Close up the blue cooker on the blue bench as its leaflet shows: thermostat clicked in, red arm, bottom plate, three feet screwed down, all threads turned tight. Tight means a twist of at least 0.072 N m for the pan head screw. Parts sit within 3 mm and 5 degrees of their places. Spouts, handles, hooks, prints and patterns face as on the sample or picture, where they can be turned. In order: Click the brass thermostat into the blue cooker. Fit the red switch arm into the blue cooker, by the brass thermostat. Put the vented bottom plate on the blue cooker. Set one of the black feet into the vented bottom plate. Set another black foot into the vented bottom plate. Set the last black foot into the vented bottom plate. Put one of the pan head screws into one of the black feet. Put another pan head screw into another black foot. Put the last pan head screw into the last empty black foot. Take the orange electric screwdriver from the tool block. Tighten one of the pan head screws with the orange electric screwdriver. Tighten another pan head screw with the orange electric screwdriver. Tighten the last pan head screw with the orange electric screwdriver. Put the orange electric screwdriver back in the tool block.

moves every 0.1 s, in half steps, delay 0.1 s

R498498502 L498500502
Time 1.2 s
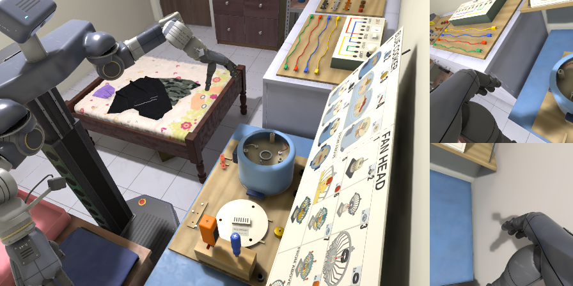C545 R410648306503600499557497418096t515488623i521606624m504606625r487607622l472604602e323634332 L493652479504600493412500453096t515512623i521394624m504394625r487393622l472396602e447623543

R500498504500498500500
R507496512502490502500
R520494523504478504500 L498498502
R533488538504464506500
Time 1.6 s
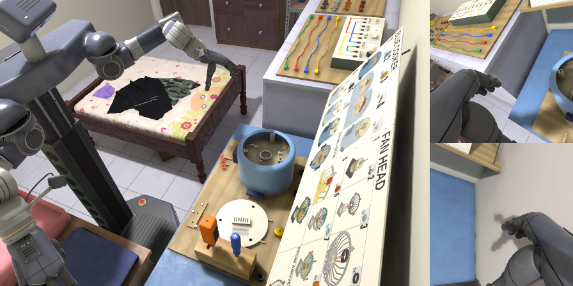C545 R412648309502600501564500423096t515488623i521606624m504606625r487607622l472604602e325634332 L493652479504600493412500453096t515512623i521394624m504394625r487393622l472396602e447623543

R544482555507450508500e539486491 Le502502498
R551474568506436506500e546480493
R556466580506426502500e554482492
R557456588506420498500e560482495
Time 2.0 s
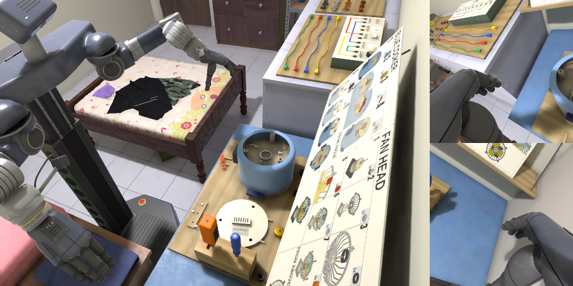C545 R423643323496600505591506460096t515488623i521606624m504606625r487607622l472604602e334631330 L493652479504600493412500453096t515512623i521394624m504394625r487393622l472396602e447623543

R555450592503416492500e564478497
R549446595503416486500e560488499
R543440591502420480500e556482502
R534446584502428478500e550488504
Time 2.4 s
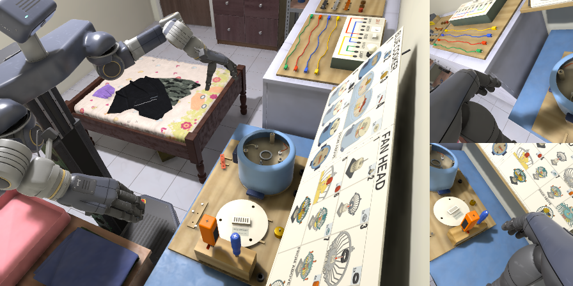C545 R435631343502600506598497522096t515488623i521606624m504606625r487607622l472604602e347627330 L493652479504600493412500453096t515512623i521394624m504394625r487393622l472396602e447623543

R526450572502438478500e549486506
R518458557500452480500e537492505
R511468537501468484500e526494504
R504482520501482492500e516498503
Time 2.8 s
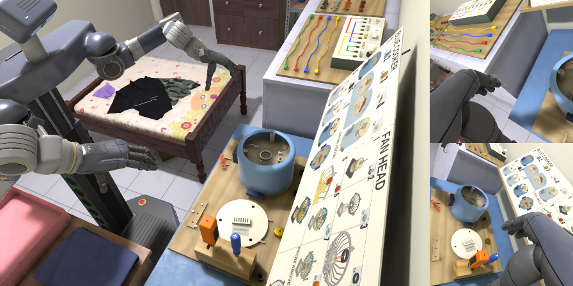C545 R440622356514599510580483557096t515488623i521606624m504606625r487607622l472604602e354624331 L493652479504600493412500453096t515512623i521394624m504394625r487393622l472396602e447623543

hold
hold
hold
R498500502
hold
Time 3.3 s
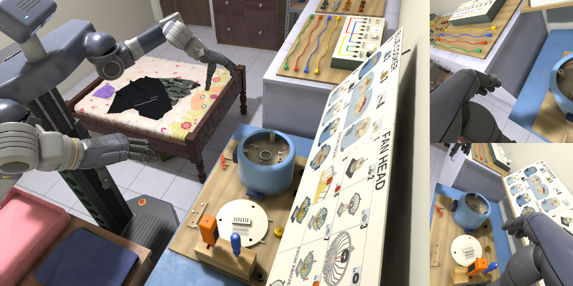C545 R440621356514599510579483558096t515488623i521606624m504606625r487607622l472604602e355624331 L493652479504600493412500453096t515512623i521394624m504394625r487393622l472396602e447624543

R496500504
hold
hold
hold
Le506514496
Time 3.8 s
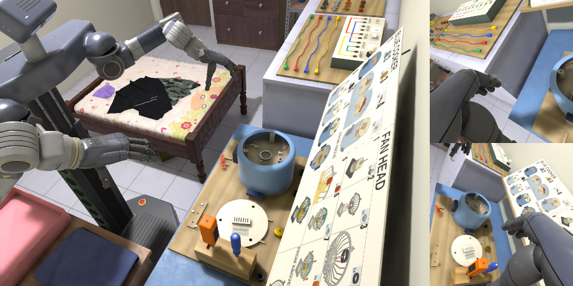C545 R440621356514599510579483558096t515488623i521606624m504606625r487607622l472604602e355625331 L493652479504600493412500453096t515512623i521394624m504394625r487393622l472396602e447624543

Le511528489
Le515538483
hold
hold
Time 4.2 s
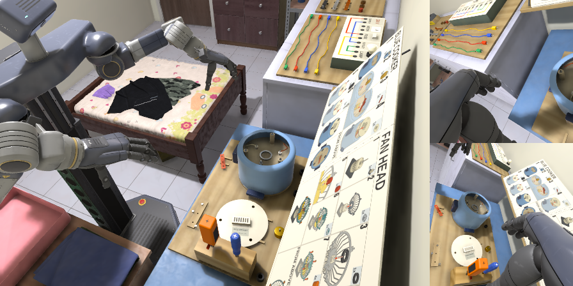C545 R440622356514599510580483558096t515488623i521606624m504606625r487607622l472604602e355625331 L493652479504600493412500453096t515512623i521394624m504394625r487393622l472396602e449630541

hold
hold
Re514512501
Re528528502
Re538538505
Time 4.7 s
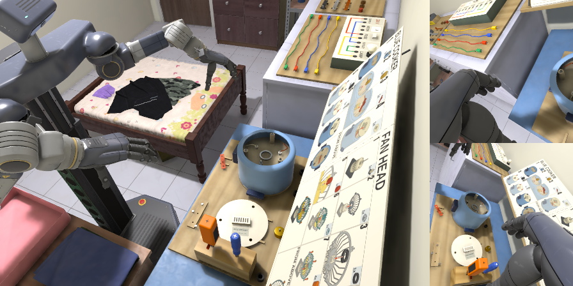C545 R440621357514599510580483558096t515488623i521606624m504606625r487607622l472604602e358627331 L493652479504600493412500453096t515512623i521394624m504394625r487393622l472396602e449629541

Re533526506
hold
hold
hold
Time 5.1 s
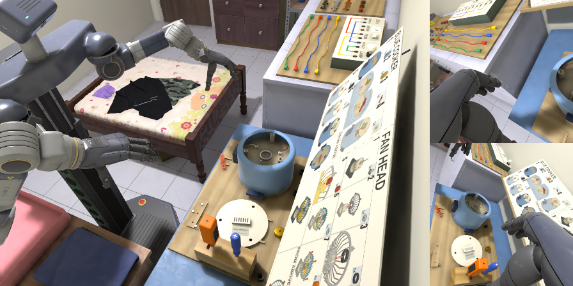C545 R440621356514599510580483558096t515488623i521606624m504606625r487607622l472604602e361631332 L493652479504600493412500453096t515512623i521394624m504394625r487393622l472396602e449630541

B502501500
B508505499
B519510498
B530516498
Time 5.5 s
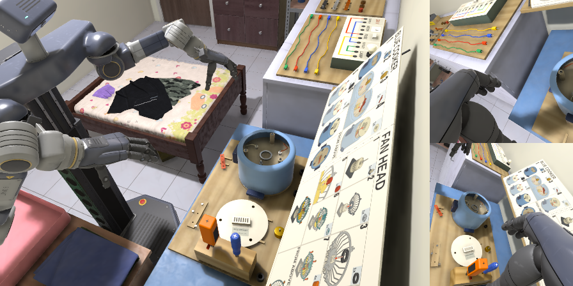C545 R441621356514598510580482558096t515488623i521606624m504606625r487607622l472604602e365631332 L494651479504600493412501453096t515512623i521394624m504394625r487393622l472396602e454630541

B539521497
B545524497
B548526496
B548526496
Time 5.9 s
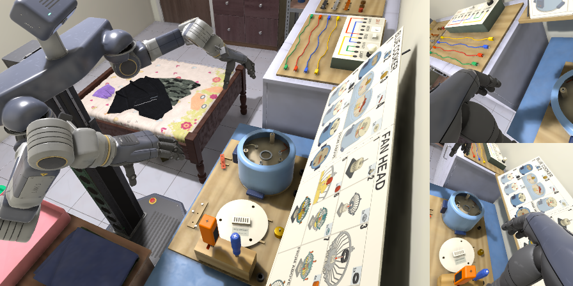C545 R462622357514599510580483557096t515488623i521606624m504606625r487607622l472604602e386631334 L516652479504600493411500454096t515512623i521394624m504394625r487393622l472396602e476630541

B546525496
B541522497
B534518498
B524513498
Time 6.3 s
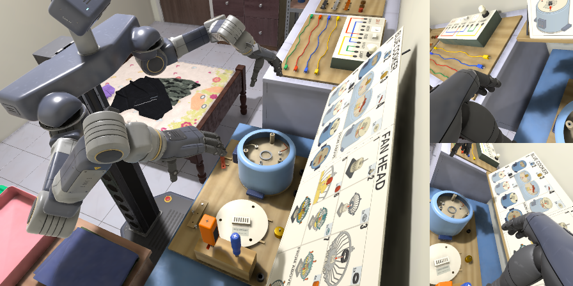C545 R485622358514599510581483556096t515488623i521606624m504606625r487607622l472604602e405631335 L541652479504600493411500455096t515512623i521394624m504394625r487393622l472396602e497630542

B513508499
hold
hold
hold
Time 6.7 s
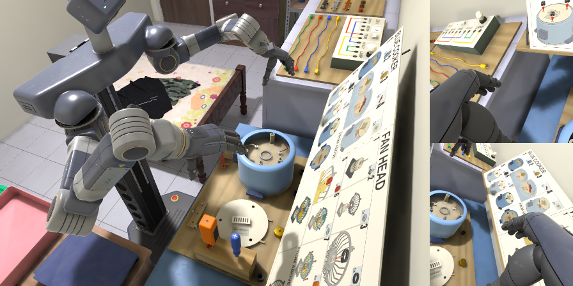C545 R488621358514599510581483556096t515488623i521606624m504606625r487607622l472604602e408631335 L543652480504600493411500455096t515512623i521394624m504394625r487393622l472396602e501630542

hold
hold
hold
hold
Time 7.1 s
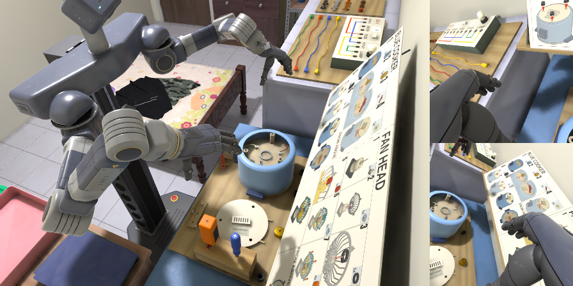C545 R488622358514599510581483556096t515488623i521606624m504606625r487607622l472604602e409631335 L544652479504600493411500455096t515512623i521394624m504394625r487393622l472396602e501630542

hold
hold
hold
R500504500 L500504500
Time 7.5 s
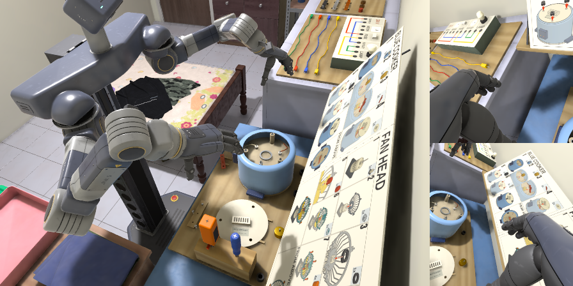C545 R488621358514599510581483556096t515488623i521606624m504606625r487607622l472604602e408631335 L543652479504600493411500455096t515512623i521394624m504394625r487393622l472396602e501630542

R500516500e504516502 L500516500e502518498
R498532502e504532502 L498532500e502534498
R498538502e504540502 L498538502e502542498
R498534502e502536502 L498534502e502536498
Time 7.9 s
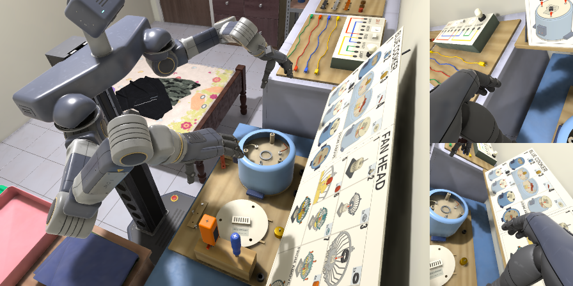C545 R488628358514599510581483556096t515488623i521606624m504606625r487607622l472604602e409637335 L544658479504600493411500455096t515512623i521394624m504394625r487393622l472396602e501636542

R496524502e502526500 L496524502e502528496
Le502510496
L498500500
hold
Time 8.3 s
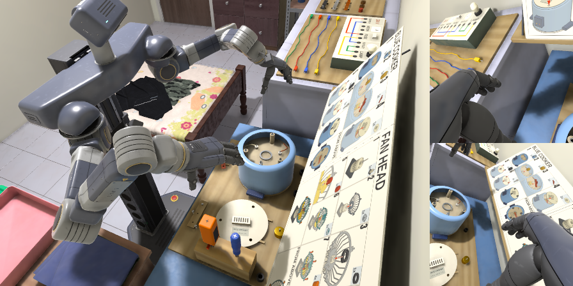C545 R488631358514599510581483556096t515488623i521606624m504606625r487607622l472604602e409640335 L544661479504600493411500455096t515512623i521394624m504394625r487393622l472396602e501639542

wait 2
R498500500
Ri501500500r500495501
Rm501500500r500472499l501485506
Ri502500500m502500500r501440477l505454502
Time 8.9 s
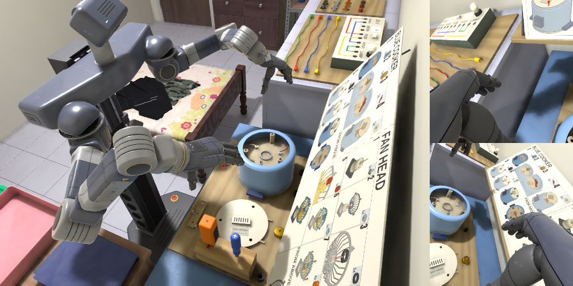C545 R488631358514599510581483556096t515488623i522605624m504606625r487596623l472600604e409640335 L544661479504600493411500455096t515512623i521394624m504394625r487393622l472396602e501639542

Rr502443452l507438477
Rr505469449l506455454
Rr502494470l504484459
Rr500500490l501499482
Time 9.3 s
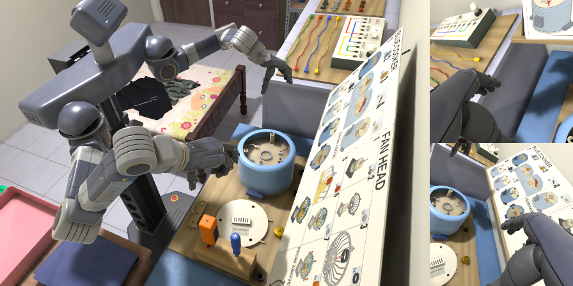C545 R488631358514599510581483556096t515488623i523606624m506606625r490540572l478537572e409640335 L544661479504600493411500455096t515512623i521394624m504394625r487393622l472396602e501639542

Rr500500497
R500506502500502500500t500506501i500490501m500493500l501501497 L494494505502504498500
R509520505500508500500t500512501i500485501m500488500l500501497 L487482515503518494500e481484528
R519540508498514502500t500512501i501487500m500488500 L477468528507534487500e463486554
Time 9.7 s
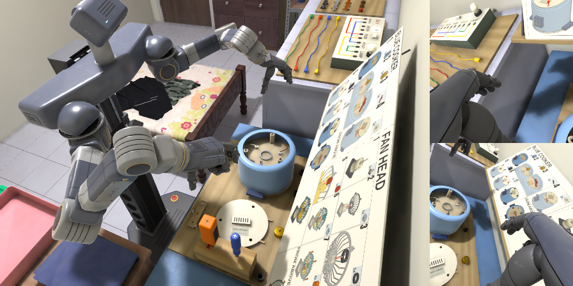C545 R489632358514599510582483555094t515492624i523599625m506602625r490540566l479539561e408642335 L543661480505600494409502458096t515512623i521394624m504394625r487393622l472396602e499638545

R527562513498518502500t500513500i501489500m500488500 L462458544508550479500e440502578
R536578518498522502500t500512500i500495500m500488500 L453456551507564473500
R540586518498528502500t500506500i500495500m500495500 L447464552505570469500
R544588518498530502500t500501500i500499500e502538504 L446478548501572470500
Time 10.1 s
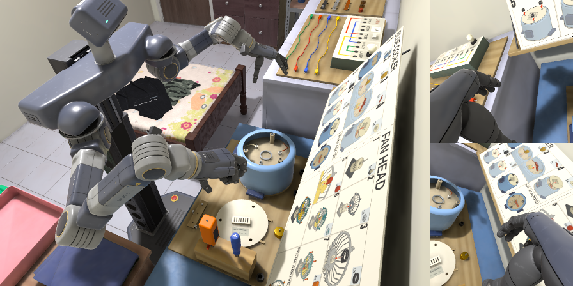C545 R496647361513599507589485542063t515508624i524586625m506586625r490540566l478539560e408650335 L536652489519598495402519498096t515512623i521394624m504394625r487393622l472396602e482644563

R544590518498532502500t500507500i500495500m500497500r500500499l501500499e500534504 L448496545497574468500
R544590516498536502500t500501500i500499500m500498500r500501500e507528505 L450512545491574469500
R542588516500540502500t500507500i500496500m500496500r500500499 L452528545487570471500
R540586516500544504500t500499500i500501500m501499500r500500501 L458544544485568473500
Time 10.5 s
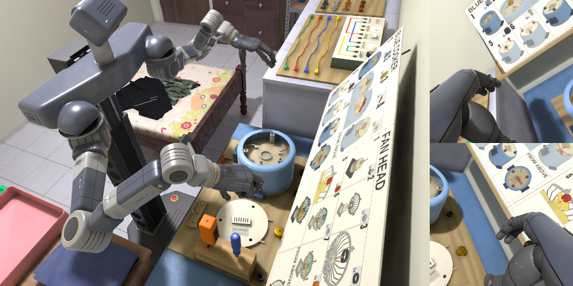C545 R506667364512599502598488518057t515511624i524582625m506584625r490540566l479539559e409657337 L525652498535591476422542546096t515512623i521394624m504394625r487393622l472396602e457678568

R542588516498546504500 L464564542484564478500e441642411
R544590516498548504500t500497500l500500501 L468572537482556484500e474616398
R544590516501552506500 L476562524487540489500e496576416
R544590516501552506500 L485544514493526495500e505540449
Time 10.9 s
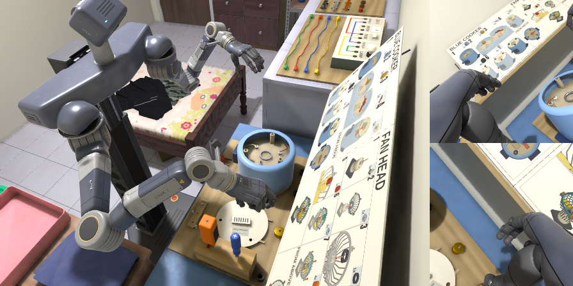C545 R515686367508600499598492483057t515511624i524583625m507583625r490540567l479539560e419661341 L518664506533580450456560566096t515512623i521394624m504394625r487393622l472396602e448703548

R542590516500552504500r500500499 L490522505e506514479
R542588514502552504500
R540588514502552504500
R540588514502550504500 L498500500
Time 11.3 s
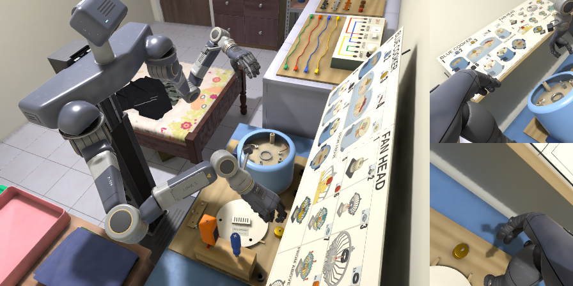C545 R526709371503600498582497442058t515511624i524583625m507583625r490540566l479539560e433668350 L516668507530579446462562569096t515512623i521394624m504394625r487393622l472396602e448705546

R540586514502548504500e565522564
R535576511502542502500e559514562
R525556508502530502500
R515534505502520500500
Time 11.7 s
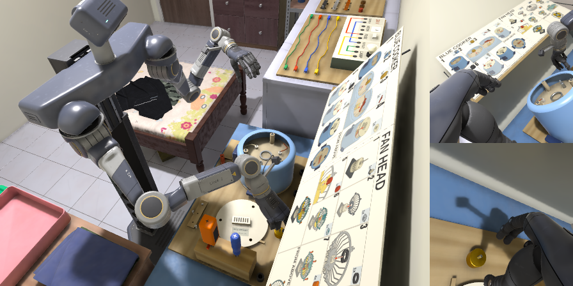C545 R533724374500600499562500422058t515510624i524583625m507583625r490540566l479539560e445672363 L517668507530579446462562569096t515512623i521394624m504394625r487393622l472396602e448705546

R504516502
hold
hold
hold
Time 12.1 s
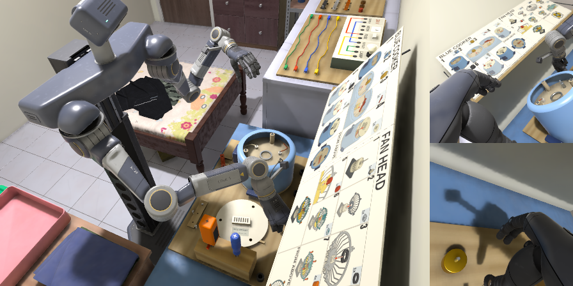C545 R535728374500600500557500418058t515510624i524583625m507583625r490540566l479539560e446673365 L517668507530579446462562569096t515512623i521394624m504394625r487393622l472396602e448705546

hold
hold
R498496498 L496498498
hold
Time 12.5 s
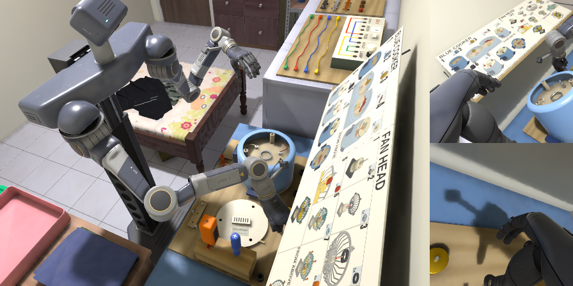C545 R535728374500600500557500418058t515510624i524583625m507583625r490540566l479539560e446673365 L517668507530579446462562569096t515512623i521394624m504394625r487393622l472396602e448705546

hold
R498498498
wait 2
R503500512502492498500
R513498531505480493500
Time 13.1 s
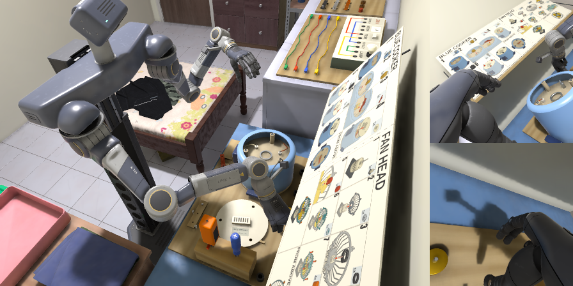C545 R536727376501600501561500421058t515510624i524583625m507583625r490540566l479539560e446673365 L516668507530579446462562569096t515512623i521394624m504394625r487393622l472396602e448705546

R523498552509468491500
R533498567513458487500e500506502
R531500567511462489500
R523500550507476493500
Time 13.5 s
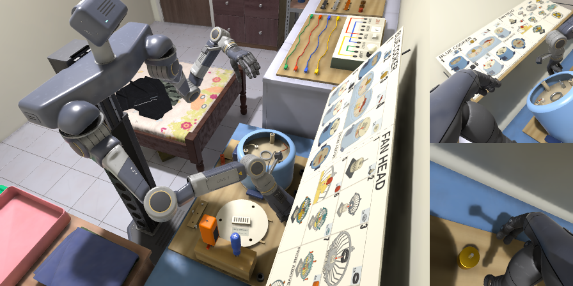C545 R542727388507599509578500438058t515510624i524583625m507583625r490540566l479539560e446674366 L516668507530579446462562569096t515512623i521394624m504394625r487393622l472396602e449705546

R513500529504488496500
R503498510502496498500
hold
hold
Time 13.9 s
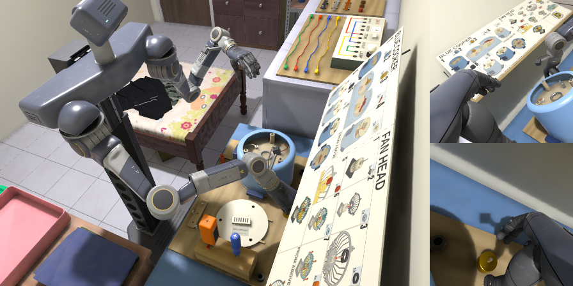C545 R544727392508599511582500442058t515510624i524583625m507583625r490540566l479539560e447675367 L516668507530579446462562569096t515512623i521394624m504394625r487393622l472396602e449705546

hold
hold
R498514500t500505500i500495500m500495500
R500528500
R500536502t500505500i500495500m500495500
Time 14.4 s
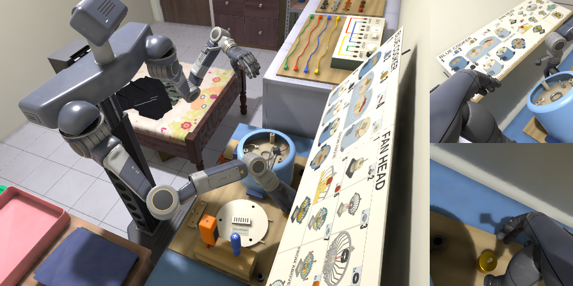C545 R544730392508599511582500442053t515513625i524580625m507580625r490540566l479539560e447676368 L516668507530579446462562569096t515512623i521394624m504394625r487393622l472396602e449705546

R500534502t500504500i500495500m500495500
R498530500t500504500i500495500m500495500
R498520498t500504500i500495500m500495500
R498510500t500504500i500495500m500495500
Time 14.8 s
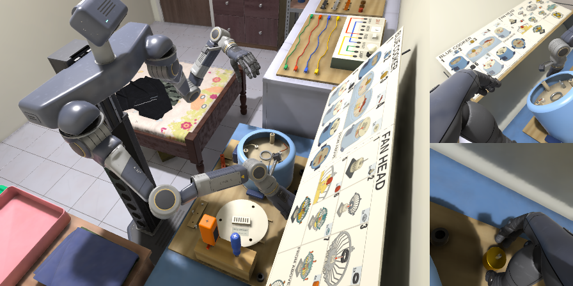C545 R545737392508599511582500442040t515519625i524573625m507573625r490540566l479539560e446678370 L516668507530579446462562569096t515512623i521394624m504394625r487393622l472396602e449705546

Rt500504500i500495500m500495500
Rt500504500i500495500m500495500
Rt500505500i500495500m500495500
Rt499500500i500495500m500499500
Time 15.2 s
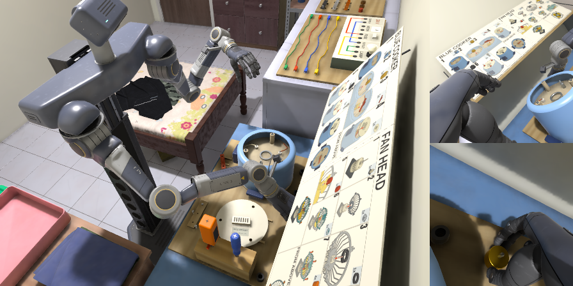C545 R545738393508599511582500442032t515522625i524568626m507569626r490540566l479539560e447679370 L516668507530579446462562569096t515512623i521394624m504394625r487393622l472396602e449705546

Rt500508498i499496499m499496498l500500499
Rt502525493i498490497m499488495r500501498l500500498
Rt504540485i498483494m499482492r500500497l500500497
Rt505543481i498480492m499480491r500500497l501500497
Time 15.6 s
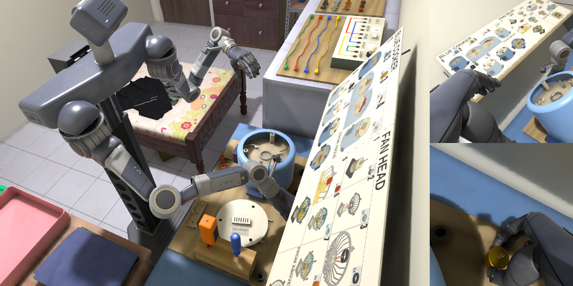C545 R545738393508599511582500442029t515523624i523566625m506567625r490540565l479539558e447679370 L516668507530579446462562569096t515512623i521394624m504394625r487393622l472396602e449705546

Ri497478492m499478491r500500497
Rr500500497l501501498
Rm500478490r500500497l500500498
R498496498t503535486i497481493m500481492r500500497l500500498
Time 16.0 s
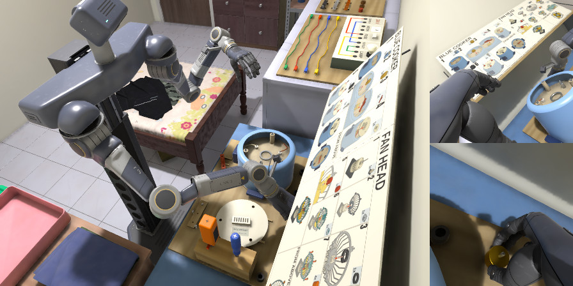C545 R545738393508599511582500442027t516525624i524566625m505567625r490540560l479540555e447679370 L516668507530579446462562569096t515512623i521394624m504394625r487393622l472396602e449705546

R498480498t502530490i498484495m500484494l500500498e501486492
R498460500r500501497l500501498
R496434502m500484493l500501498
R494414505
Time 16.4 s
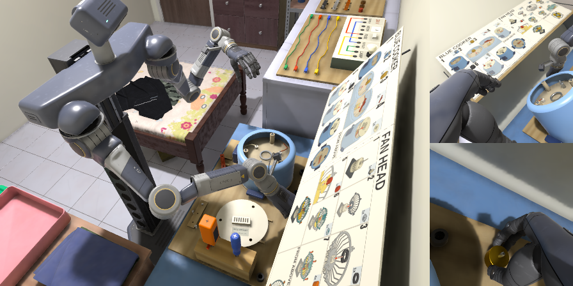C545 R545732393508599511582500442028t516524624i525566625m505567626r491541558l479540553e447675368 L517668507530579446462562569096t515512623i521394624m504394625r487393622l472396602e449705546

R493398511500498500500t503533488i497483494m500483493r499501499l500501499e508458483
R490394521500496500500t503537485i496481493m500481492e513452487
R485396532500496500500t504541482i496479492m500480491r499502499l500501499e514458495
R480402542500496500500t504542481m499479490e516458500
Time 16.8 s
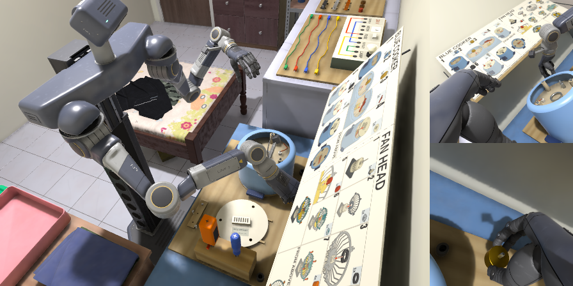C545 R543708397508599511583500444027t515524624i524566625m506567625r490542556l478541551e449666365 L516668507530579446462562569096t515512623i521394624m504394625r487393622l472396602e449705546

R475410555500492500500i497478492
R473422567500488502500
R468442582500482502500
R465464592500478500500
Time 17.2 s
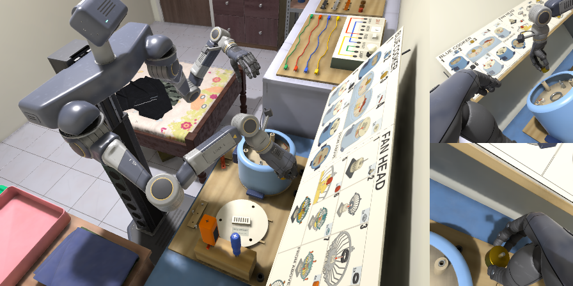C545 R539692409507599512586500449027t516525624i523566625m504567625r490543556l478542551e453659368 L516668507530579446462562569096t515512623i521394624m504394625r487393622l472396602e449705546

R465494596502470500500e512500519
R469522594502462500500e508512517
R476546585500460500500e504526518
R483558572500462500500t502538484i497479492m502480491e502530518
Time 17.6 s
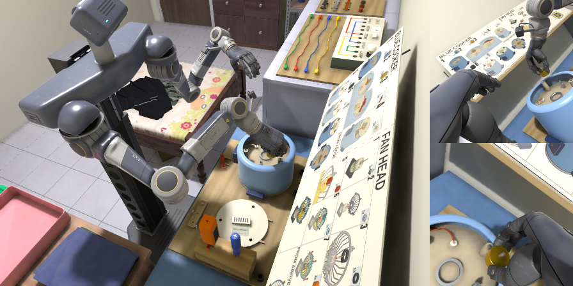C545 R532693430504599513596500472027t516525624i523566625m504567625r490543556l478542551e455662372 L516668507530579446462562569096t515512623i521394624m504394625r487393622l472396602e449705546

R489552553502472500500t501532488i498483494m502483493
R493538533502482500500t502536486i498480493m501481492
R495518515t502535486i498481493m500482492
Rt501532488i497483494m500483493
